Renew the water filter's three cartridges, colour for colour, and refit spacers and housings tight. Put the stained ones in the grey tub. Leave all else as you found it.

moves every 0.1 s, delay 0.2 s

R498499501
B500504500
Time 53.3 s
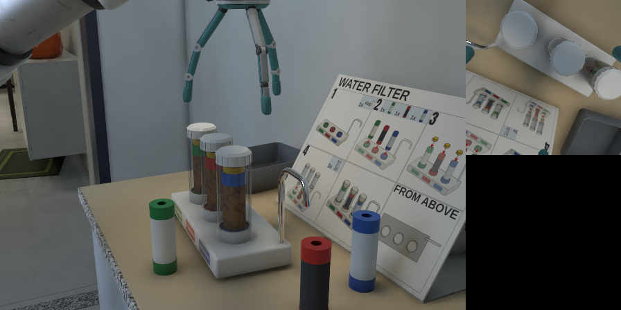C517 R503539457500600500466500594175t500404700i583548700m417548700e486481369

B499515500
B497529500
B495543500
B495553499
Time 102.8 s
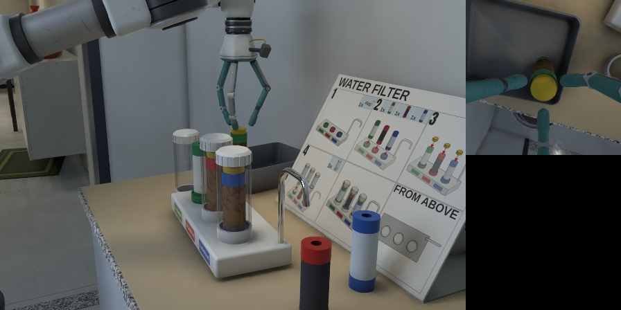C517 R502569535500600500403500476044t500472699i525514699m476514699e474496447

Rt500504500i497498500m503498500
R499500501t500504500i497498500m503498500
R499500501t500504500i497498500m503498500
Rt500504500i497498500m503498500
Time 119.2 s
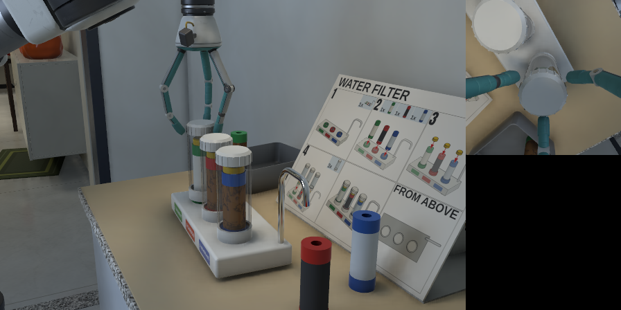C517 R484556479500600500412500547063t500461699i533519700m468519699e460493391

R499499500500429500500
R499499500500437500500e502509498
R498499500500449500500
R498499501500467499500
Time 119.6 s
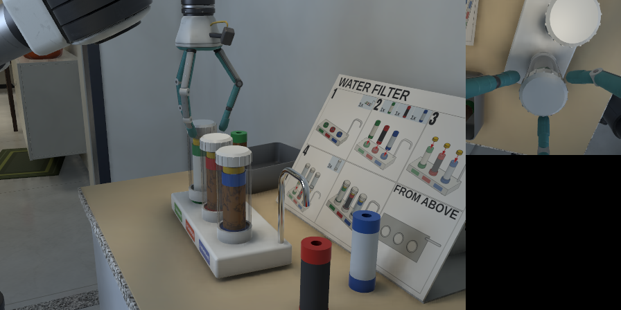C517 R484556479500600500407500464063t500461699i533519700m468519699e461497391

hold
R499499501
hold
hold
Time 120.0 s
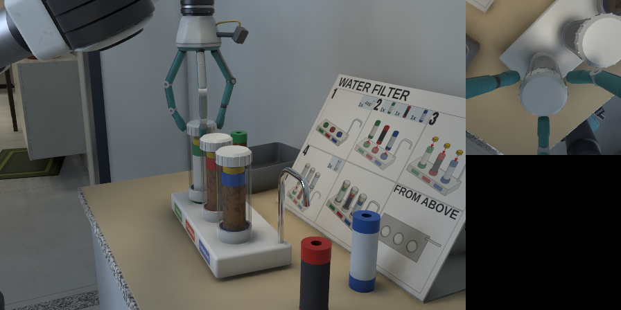C517 R484556479500600500421500439063t500461699i533519700m468519699e462498391

R499499501499502500500t500503500i497498500m502499500
R499499501499505500500t500508500i496497500m504498500
R498498501500511500500t500505500i495497500m504498500
R498498500500519500500t500505500i495497500m504497500
R498499500500531500500t500501500i499500500m504497500e497498496
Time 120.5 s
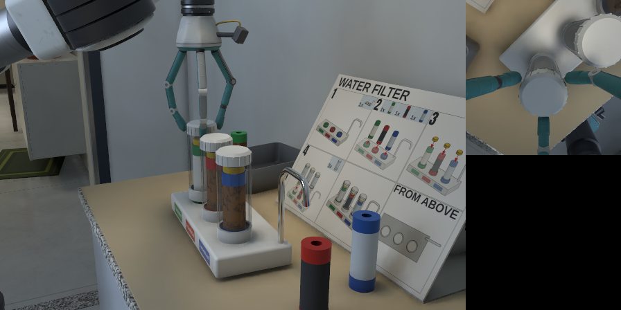C517 R484556479500600500419500442055t500467699i530517700m470518699e462497392

R499499501500542500500i498500499m501499500
R499499501500554500500t500509498i490495497m509495498e496492498
R499499500500562500500t500516496i480489494m517490495
R498499500500566500500t500519495i475486493m523486493
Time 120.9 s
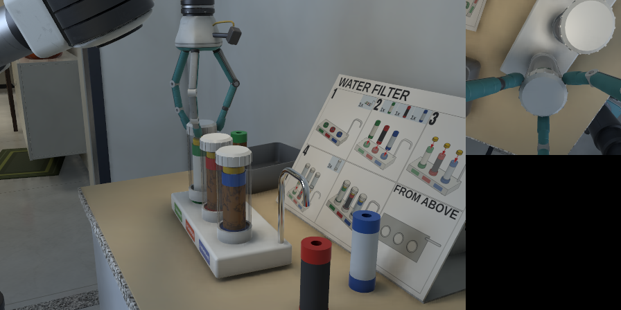C517 R484556479500600500402500478053t500467700i529516700m472517700e461496392

R498499501500568500500e495491498
R498498501500568500500i477487493
R498498501500568500500
R498498501500568500500e495490499
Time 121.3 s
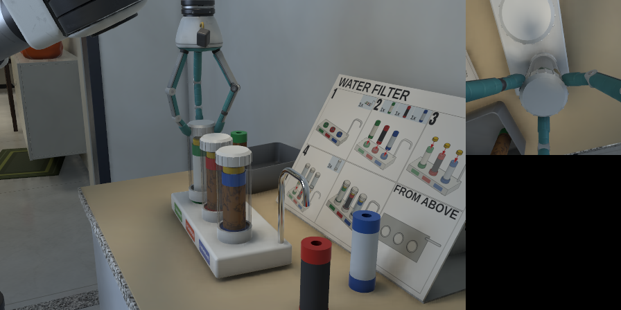C517 R484557479500600500411500546049t500469699i527515699m473516699e460493391

R498499501500568500500
R498498501500568500500
R499499501500568500500e495490500
R499499501500569500500
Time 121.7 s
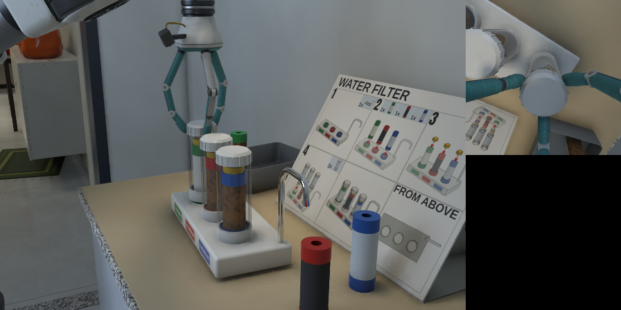C517 R484557479500600500484500599049t500469699i527515699m473516699e458489391

R499498501500569500500e494488500
R499498501500568500500
R499498501500568500500e494489500
R499499501500568500500
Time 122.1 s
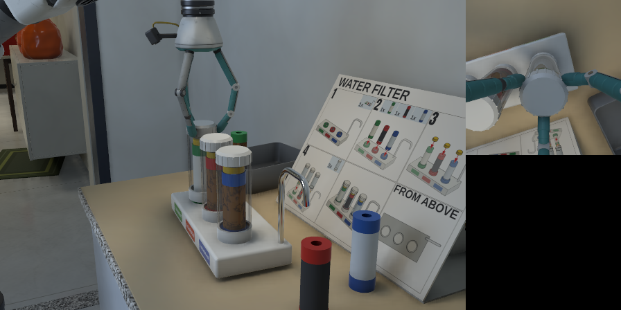C517 R484557479500600500554500584049t500469699i527515699m473516699e457485392

R499498501500568500500e493487501
R499499501500568500500
R499499500500569500500e492486501
R499499500500569500500
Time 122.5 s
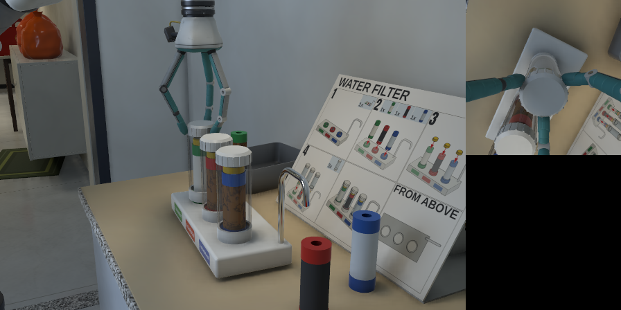C517 R484557479500600500600500507049t500469699i527515699m473516699e454479393

R499498500500567500500
R499498501500559500500e493488503
R499498500500549500500
R499498500500531500500
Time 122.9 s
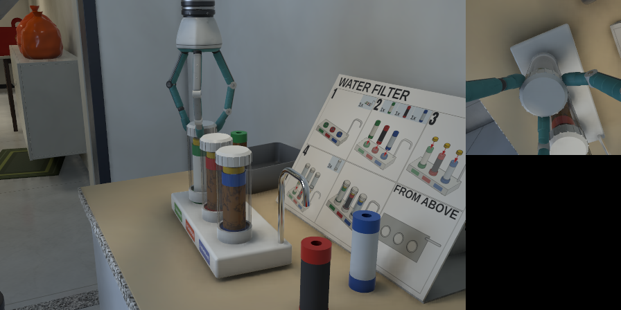C517 R484557479500600500579500439049t500469699i527515699m473516699e452476394

hold
hold
hold
hold
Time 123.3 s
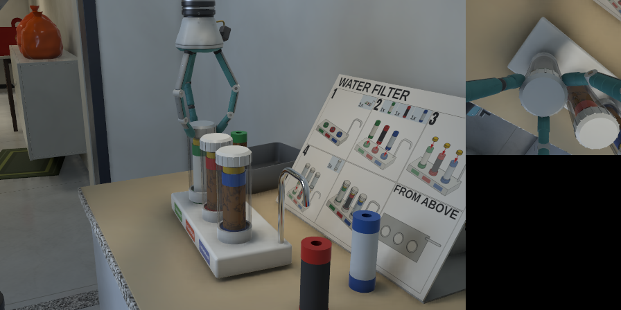C517 R484557479499600500544501410049t500469699i527515699m473516699e450472395

R498498500500499499500t500509498i488493497m511493497
R498498500500496499500t500501500i500500501m500500501
R498498500500488500500t500499500i501501500m499501500
R499499501500477500500t500499500i501501500m499501500
R499499501500459500500t500498499i501500499m499501499e506511497
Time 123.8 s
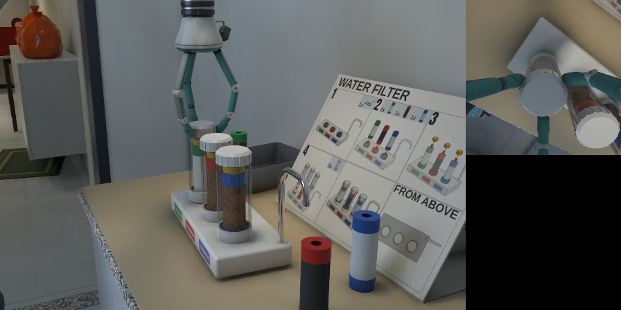C517 R484557479500600500547500412052t500468699i528516700m472516700e450473394

R499499501500443500500t500498500i502501500m498502500
R498499501500432500500t500496500i504502500m496502500
R498499500500429500500e508518495
R499499500500428500500i502502500
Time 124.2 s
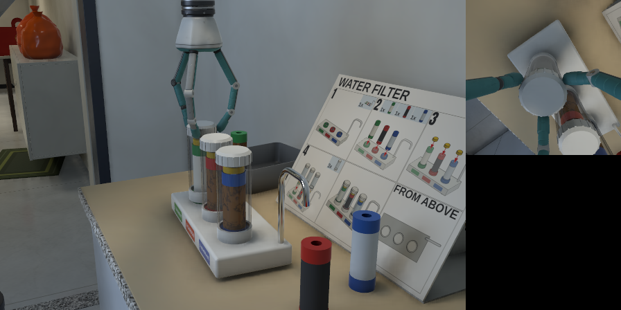C517 R484557479500600500585500447057t500465699i530517699m470518699e453477393

R498499501500428500500t500499501i501501500e506515495
R498499501500427500500
R499499501499427499500e506514497
R499499501500427499500
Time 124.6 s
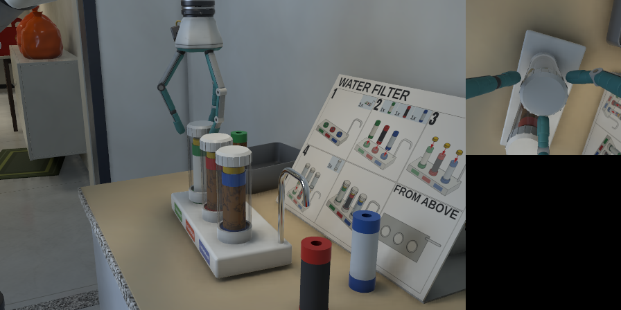C517 R484557479500600500595500531063t500462699i533519699m467519699e455482392

R499499501500427500500e505513497
R499499501500428500500
R499498500500428500500
R498499500499428500500e505513498
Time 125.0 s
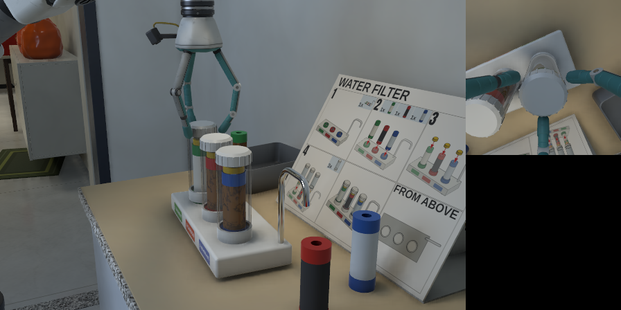C517 R484557479500600500535500594063t500462700i533519699m467519699e457487392

R498499501499427500500
R498499501500427499500e504511499
R498499501500427500500
R499499500500427500500
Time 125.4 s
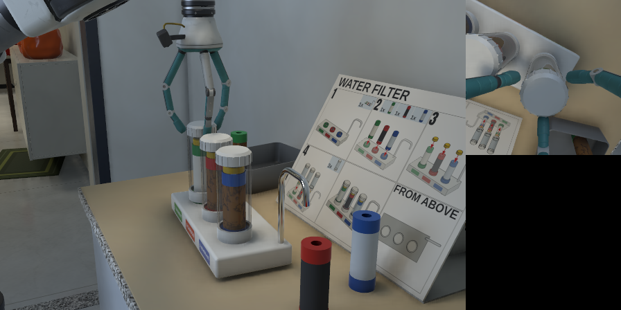C517 R484557479500600500450500587063t500462700i533519699m467519699e459491392

R499499501500427500500e503511498
R499499501500428500500
R498498501500429500500
R498498501500437500500e503510499
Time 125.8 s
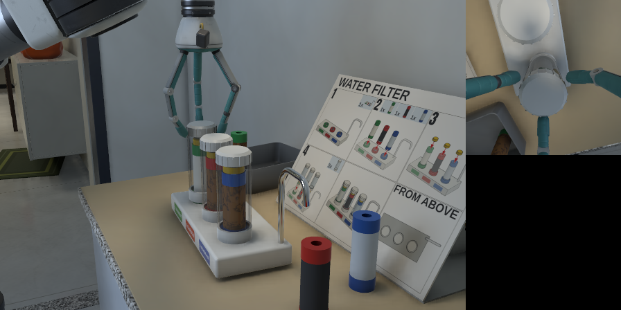C517 R484557479500600500401500516063t500462700i533519699m467519699e461495392

R499499501500448500500
R499499500500467499500
hold
hold
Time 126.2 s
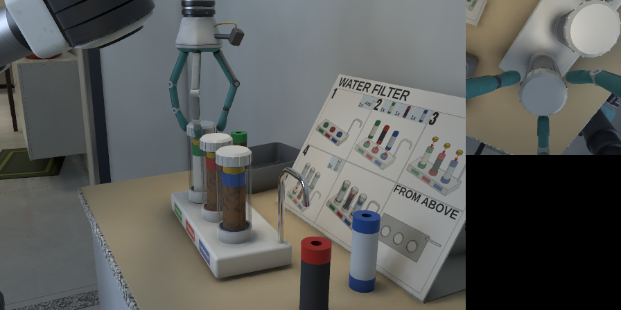C517 R484557479500600500416499446063t500462700i533519699m467519699e462498392

hold
hold
R498499501500502500500t500506500i496498500m504498500
R498499501500505500500
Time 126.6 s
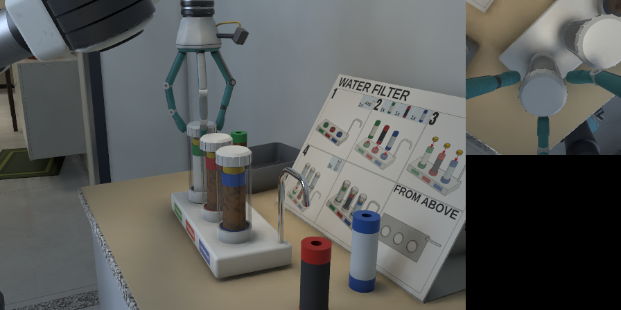C517 R484557479500600500421500439063t500462700i533519699m467519699e462498391

R499499501500511500500t500506500i496498500m504498500
R499499501500519500500t500505500i496498500m504498500
R499499501500531500500t500500499i496497500m504498500e497495498
R498499500500542500500t500504499i497498499
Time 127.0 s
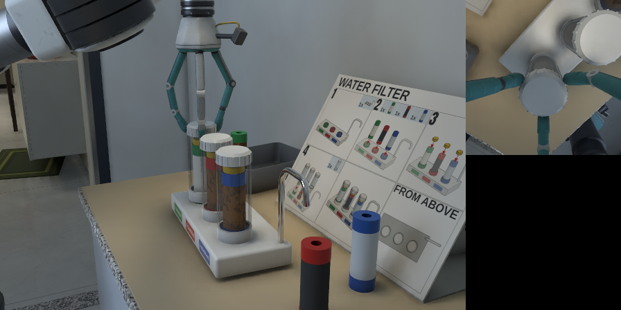C517 R484557479500600500414500449052t500468700i529517699m472517699e462498392

R498498500500554500500t500511497i488494497m511493497
R499499500500562500500t500519495i479490494m519487494e496493498
R499499501500566500500t500520495i477488493m522486493
R498498501500568500500
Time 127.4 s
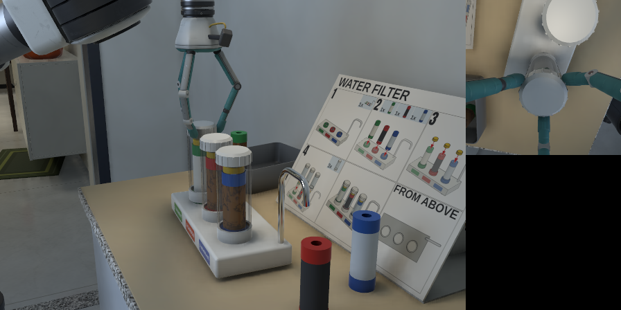C517 R484557479500600500400500506049t500470699i527516699m473516699e461495391

R498498501500568500500i478487493m522485493e496492499
R498498501500568500500
R498498501500568500500e495490499
R498498501500568500500
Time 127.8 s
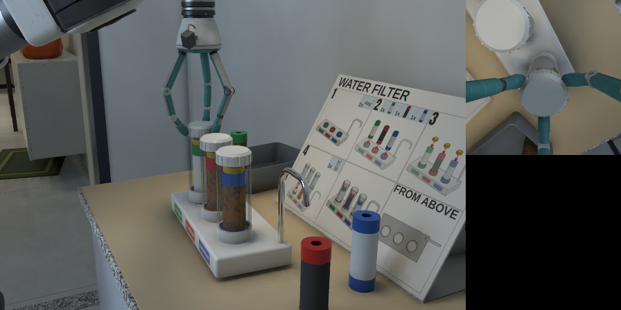C517 R484557479500600500437500578049t500470699i527515699m473516699e459492391

R498498501500568500500e494489498
R498498501500568500500
R499498501500568500500e495489501
R499498501500569500500
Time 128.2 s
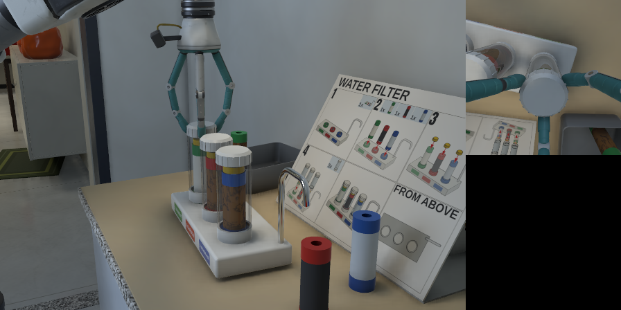C517 R484557479500600500515500599049t500470699i527516699m473516699e458488391

R499498501500569500500e494489500
R499498501500569500500
R499498501500568500500e494488501
R499498501500568500500
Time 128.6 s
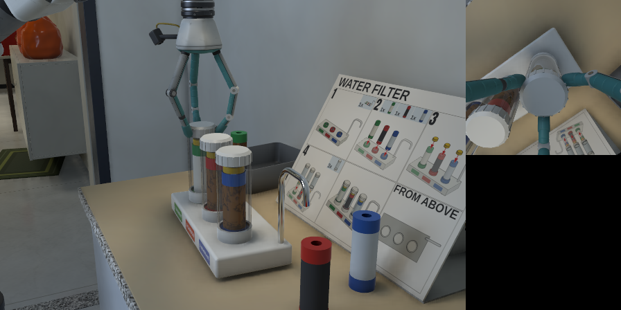C517 R484557479500600500583500555049t500470699i527515699m473516699e456483392

R499498501500568500500e493487501
R499498501500568500500
R499498501500568500500e492486502
R499498500500567500500
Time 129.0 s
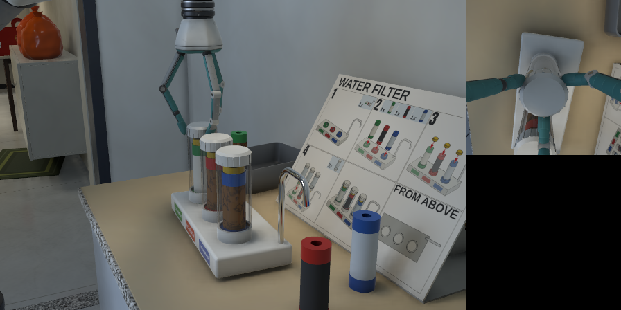C517 R484557479500600500597500476049t500470699i527515699m473516699e454479393

R499498500500560500500t500518496i477488493m521484493
R499498500500549500500e494490502
R499498500500531500500
R498498500
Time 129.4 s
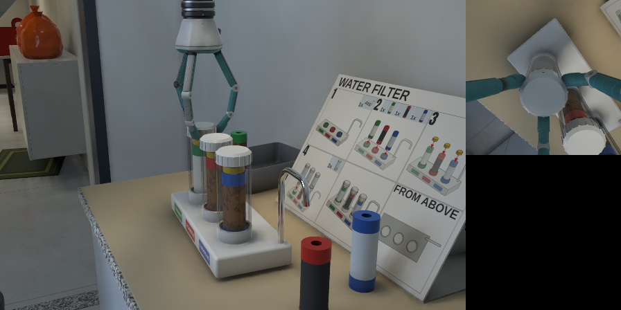C517 R484558479500600500561500421049t500470699i526515699m473515699e452475394

hold
hold
hold
R498498500500499500500t500509498i489494497m511493497
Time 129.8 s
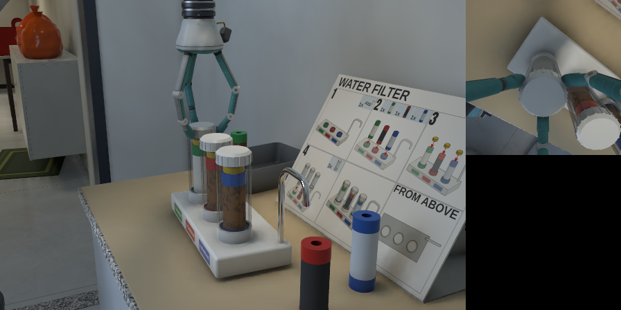C517 R484558479500600500544500410049t500469699i526515699m473515699e451473395

R498498500500496500500t500499500i500500501m500500501
R498498501500488500500i501500500m499500500
R498498501500478499500t500499500i501501500m499501500
R499499501500460499500t500498500i501500499m499501499
R499499500500445500500t500497500i502501500m498502500e507515495
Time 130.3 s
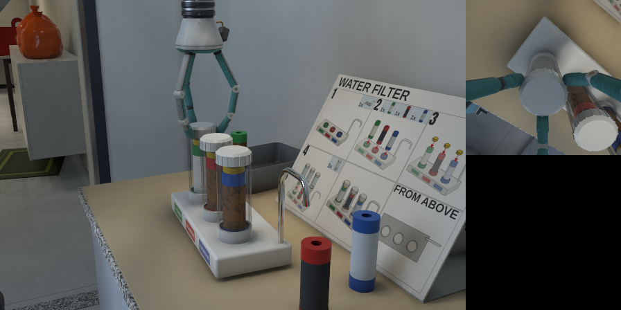C517 R484557479500600500555500417053t500467699i528517700m471516700e451474394

R499499500500435500500t500495500i505502500m496503500
R499499501500431500500e507515496
R498499501500430500500
R498499501499430500500
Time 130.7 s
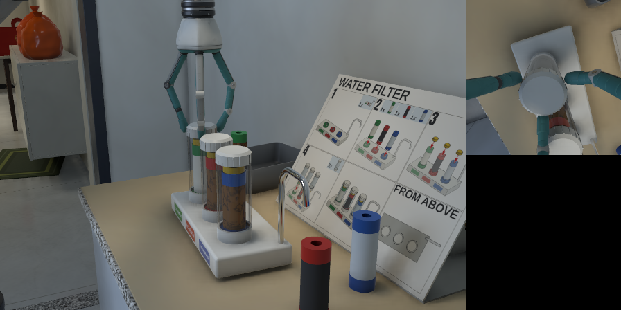C517 R484557479500600500597500474062t500462699i532519699m467518699e454479393

R499499501500430500500e507516496
R499499501500430500500
R499499501500430500500e505513497
R498499500500430500500
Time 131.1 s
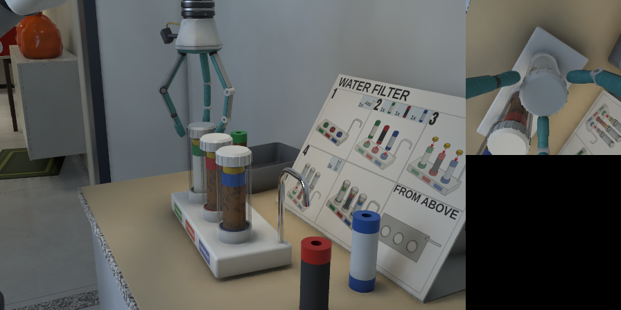C517 R484557479500600500583500556064t500462699i533519699m467519699e456484392

R499499500500430500500e504512497
R499498501500430500500
R498498501500430499500
R498499501500429499500e504512498
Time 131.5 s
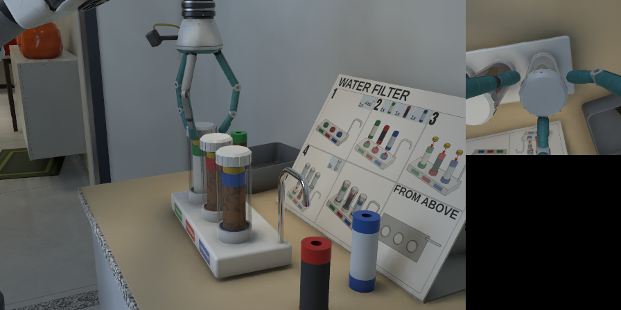C517 R484557479499600500522500597064t500462699i533519699m467519699e458487392

R498499500500429500500
R499499501500430500500
R499499501500430500500e505513500
R499499501500430499500
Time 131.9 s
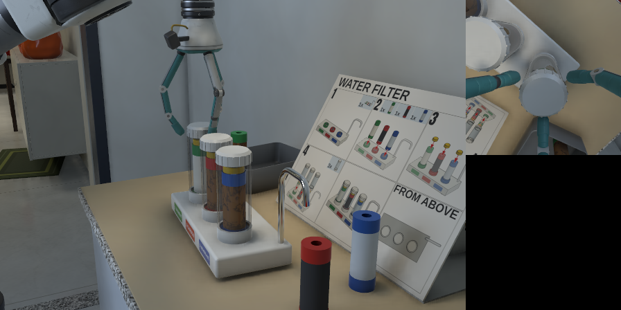C517 R484557479500600500432499574064t500462699i533519699m467519699e460492391

R498499501500430499500e503510499
R498498501500432500500
R498499500500439500500
R499499500500450500500e501508497
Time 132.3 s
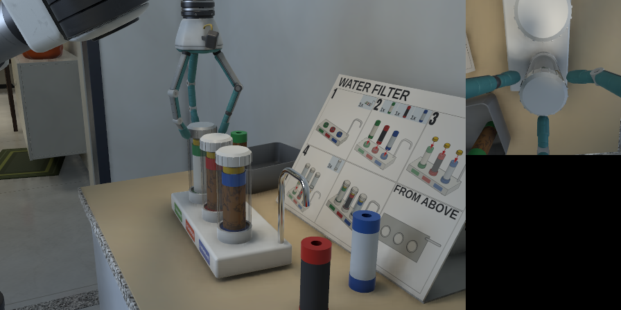C517 R484557479500600500400500498064t500462699i533519699m467519699e461496391

R499499500500468499500
hold
hold
hold
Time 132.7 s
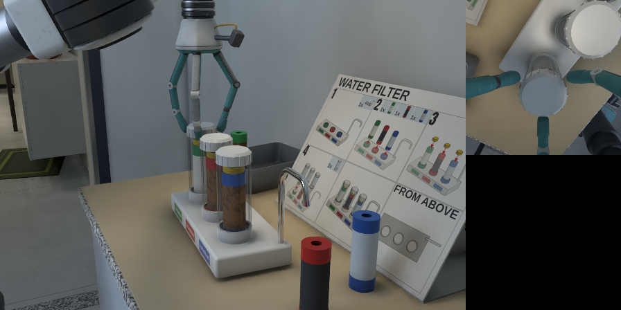C517 R484557479500600500412500453064t500462699i533519699m467519699e462497391

hold
R498499501500502500500t500505500i495497500m505497500
R498499501500505500500t500511500i491495500m510495500
R499499501500511500500t500503500i496498500m504498500
R499499501500518500500t500512497i484491496m516491496
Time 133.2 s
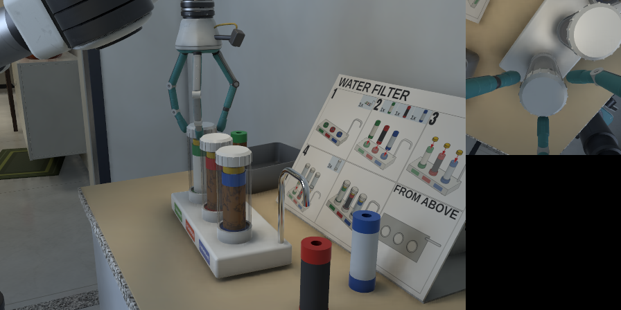C517 R484557479500600500411500454057t500465699i531518699m470517700e462497391

R499499500500531500500t500524493i470483489m529482489
R499499500500542500500t500531490i461478484m539476484e497495498
R498498500500552500500
R498498501500557500500m538476484
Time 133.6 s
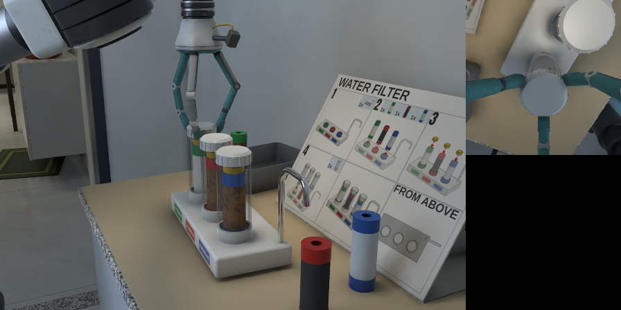C517 R484558479500600500402500479048t500470698i527515699m474516699e461496391

R498498501500560500500e496492499
R498498501500561500500
R498498501500562500500
R498498501500562500500e496492499
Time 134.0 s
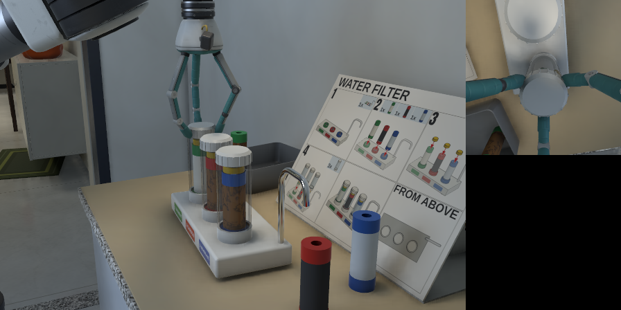C517 R484558479500600500411500546048t500470698i526515699m474516699e460493391

R498498501500561500500
R498498501500561500500e495490499
R498498501500561500500
R499498501500562500500
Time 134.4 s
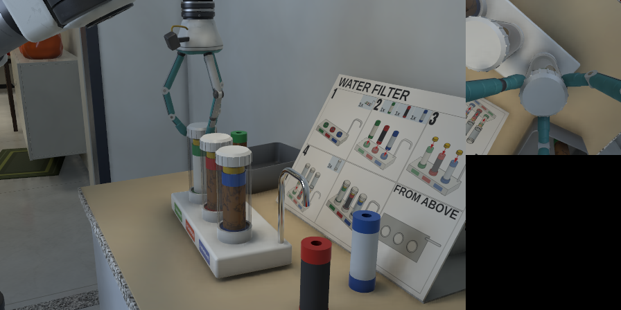C517 R484558479500600500467500594048t500470698i526515699m474516699e459490391

R499498501500562500500e496491501
R499498501500562500500
R499498501500561500500
R499498501500561500500e495490500
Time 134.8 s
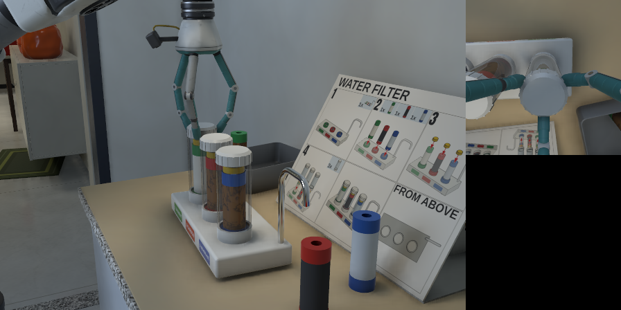C517 R484558479500600500540500592048t500470698i526515699m474516699e457486392

R499498501500561500500
R499498501500560500500
R499498501500554500500e495491500
R499498501500546500500
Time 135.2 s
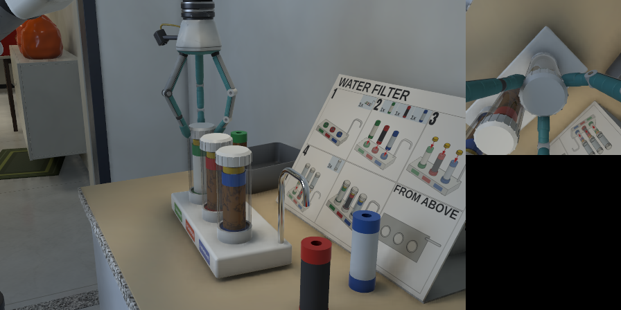C517 R484558479500600500592500540048t500470698i526515699m474516699e456483392

R499498501500536500500
R499498501500529500500i461480484m537475483
R499498501500524500500
R499498501500523500500e496495499
